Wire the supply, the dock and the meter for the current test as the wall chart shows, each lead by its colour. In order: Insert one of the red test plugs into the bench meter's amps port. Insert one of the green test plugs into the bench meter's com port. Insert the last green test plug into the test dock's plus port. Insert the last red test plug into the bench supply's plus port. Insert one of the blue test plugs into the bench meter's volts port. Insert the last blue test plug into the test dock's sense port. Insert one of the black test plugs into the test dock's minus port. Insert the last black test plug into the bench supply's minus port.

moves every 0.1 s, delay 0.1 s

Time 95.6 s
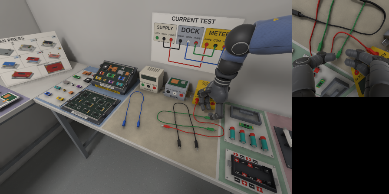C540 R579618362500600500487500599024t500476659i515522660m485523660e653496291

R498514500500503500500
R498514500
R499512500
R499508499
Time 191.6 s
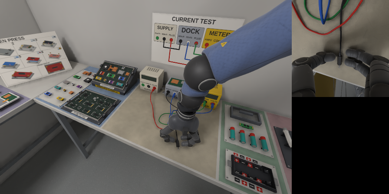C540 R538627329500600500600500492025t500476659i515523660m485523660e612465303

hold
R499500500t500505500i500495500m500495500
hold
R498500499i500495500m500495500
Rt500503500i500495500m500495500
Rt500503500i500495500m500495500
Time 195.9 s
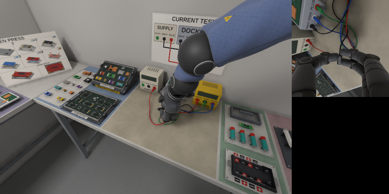C540 R522607361490589545501545411002t500485659i515507661m485511661e612462300

R486500527497532517500e497515515
R486499527497531517500t500517489i500485491e497514514
R485498527498531517500e498517515
R486499527498531517500t500518488i500484490m500485491e499519516
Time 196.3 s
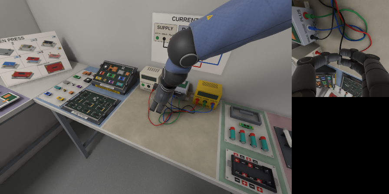C540 R517607372489588546455536418002t500485659i515507661m485511661e610466305

R486500527497531517500e498520516
R485499527496532516500e495519517
R485499527493532515500t500519487i500483489m500484490e491518518
R485498528489532512500e482517520
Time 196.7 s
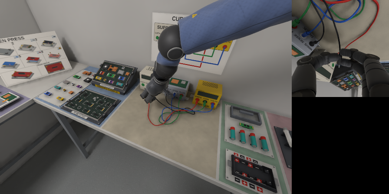C540 R511607385489589544412512454002t500485659i515507661m485511660e607475313

R484499528485533509500e473517523
R484502529481535504500t500521486m500482490e458519528
R484506530478535500500i500482488e444522532
R484511528479533496500
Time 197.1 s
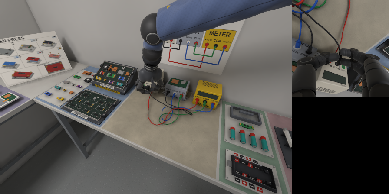C540 R505608397500598520400499503001t500485659i515507661m485511661e590483325

R486515525482531494500t500522484i500481487m500481488
R489516519486524493500
R493516513490517493500
R497511508494509496500
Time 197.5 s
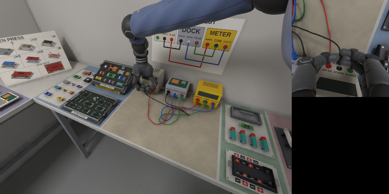C540 R501615405511599495408512538001t500486659i515507661m485511661e565495334

R500506504498503498500
R502501501
hold
hold
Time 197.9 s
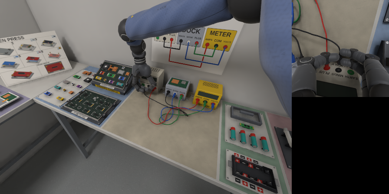C540 R501617406513599492410515540001t500486659i515507661m485511661e561497336

hold
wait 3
R501499499
hold
hold
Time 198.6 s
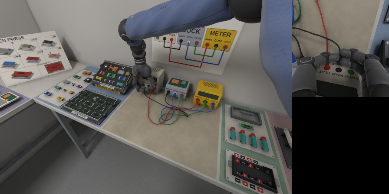C540 R501617406513599493410515540001t500486659i515507661m485511661e561497336

hold
R501498501
R502498504
R503499504500501500500
R503500503
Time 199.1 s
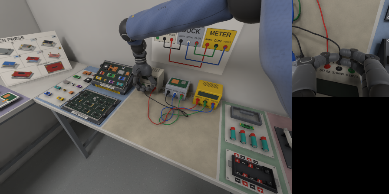C540 R502617408513599493410515541001t500486659i515507661m485511661e561498336

R502500502
R501501501
R501502501
R502502502
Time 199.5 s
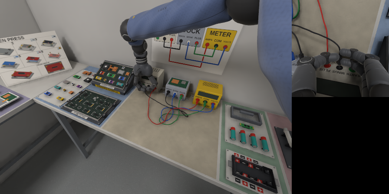C540 R503618409513599493410515541001t500486659i515507661m485511661e561498336

R502501502
R502499502
R502499502
R502499502
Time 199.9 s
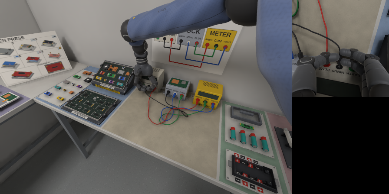C540 R503618410513599493410515541001t500486659i515507661m485511661e561499336

Re500507503
hold
R501499499
hold
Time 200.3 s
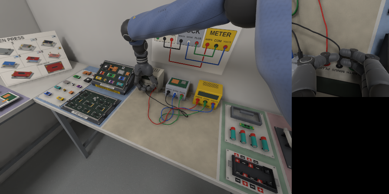C540 R503618411513599493410515541001t500486659i515507661m485511661e561500337

hold
hold
R502499501
R502499503
R503499505
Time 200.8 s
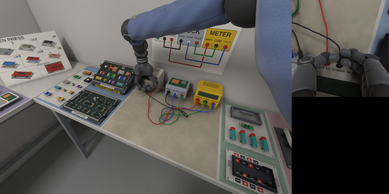C540 R504618411513599493410515541001t500486659i515507661m485511661e561500337

R504499506501500499500
R505499507
R505499508e500509503
R506499509e501511504
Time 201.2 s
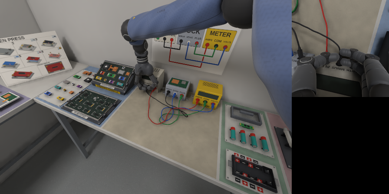C540 R504618413514599493410515540001t500486659i515507661m485511661e560501338

R506499510e500507502
R506499510501500500500e499503501
hold
hold
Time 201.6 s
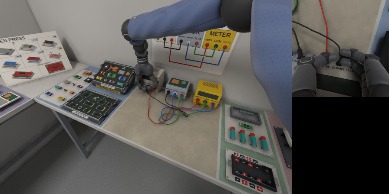C540 R504618414513599493410515540001t500485659i515507661m485511661e560503339

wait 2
R505499506e498497499
R504499502e499492497
R502499500e498492497
R502499498e498494498
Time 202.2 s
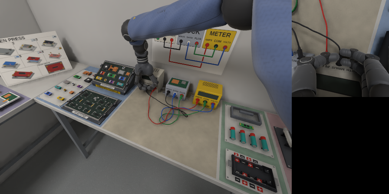C540 R504618413514599494410515541001t500486659i515507661m485511661e560500337

Re498497499
hold
hold
hold
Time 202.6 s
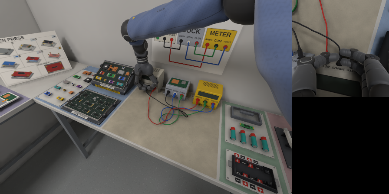C540 R504618412514599494410515540001t500486659i515507661m485511661e559498336

hold
Rt500520485i500483488m500483489
Rt500509493i500495494m500494494
Rt500495499i500510498m500507498
R501499499t500490500i500515500m500511500
Rt500489501i500516500m500511501
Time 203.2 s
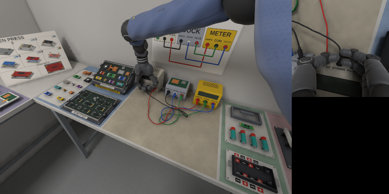C540 R504618412514599494410515540006t500484658i515512659m485515659e559498336

Ri500509501
Ri500503500m500505500
Rt500499500
Ri500499500m500500499
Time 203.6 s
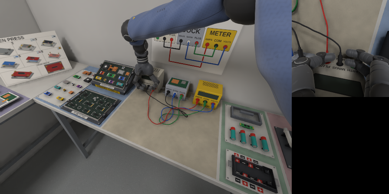C540 R504618412514599494410515540026t500475658i515523660m485524660e559498336

Rm500498500
hold
Rt500501501
hold
R500497499
R499493499
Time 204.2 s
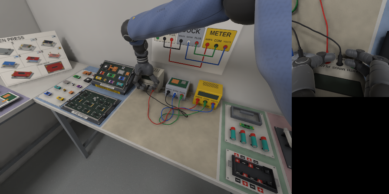C540 R504618412514599494410515540024t500476659i515522660m485523660e559498336

R498485498
R496474495501500501500
R493465490504500502500
R492458484508500504500
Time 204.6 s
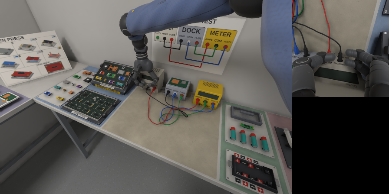C540 R502608410512599497410513541024t500476659i515522660m485523660e562492333

R492457479512499507500e545470481
R493462477515499509500
R493467475517499510500
R493473475517499510500
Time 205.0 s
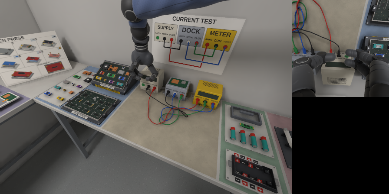C540 R499592402501598519409493540024t500476659i515522660m485523660e584480324

R493476476517499510500
R492478477516499510500
R494482480514499508500e534495484
R496488486509499505500
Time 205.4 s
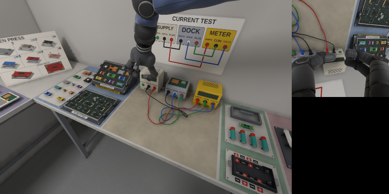C540 R496583393488590542411472535024t500476659i515522660m485523660e601476316

R496493493505499503500
R497498498
hold
hold
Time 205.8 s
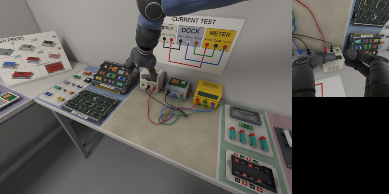C540 R495581391485588546411468533024t500476659i515522660m485523660e604476315

hold
hold
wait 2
R497500500
hold
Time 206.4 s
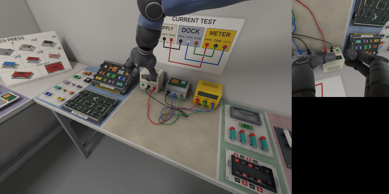C540 R495581391485588546411468533024t500476659i515522660m485523660e604476315

hold
hold
hold
hold
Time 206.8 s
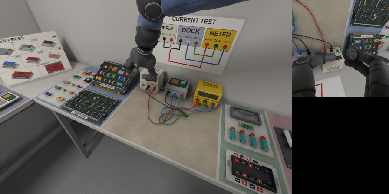C540 R495581392485588546411468533024t500476659i515522660m485523660e604476315

hold
hold
hold
hold
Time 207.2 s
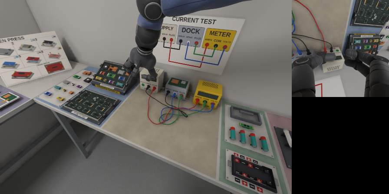C540 R495581392485588546411468533024t500476659i515522660m485523660e604476315

done
